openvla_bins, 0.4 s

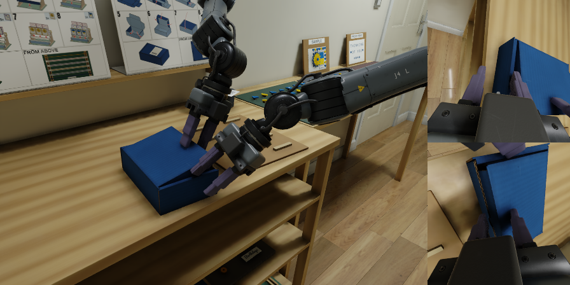R -48 1 741, -39 91 16, -72 -19 -66, 40. L -18 77 637, -73 66 18, -51 -70 50, 45. Base. Camera 423, 3 -90 -44

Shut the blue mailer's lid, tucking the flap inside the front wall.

130 144 137 128 128 128 108 133 105 118 129 129 128 119 128 128 128
